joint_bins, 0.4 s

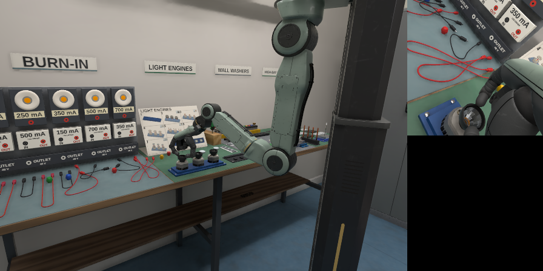R joints 10 -4 126 6 -82 -9, 528 -40 873, 5 -1 -100, 100 -1 5, 21, tips 22 28 129, 23 83 131, 8 54 76, -13 51 68. Torso joints 645. Base. Camera -24 826 1233, 44 -86 -24, -89 -46 2

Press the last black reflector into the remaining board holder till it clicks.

128 128 128 128 128 128 59 128 125 128 127 133 128 128 128 128 128 128 128 128 128 128 128
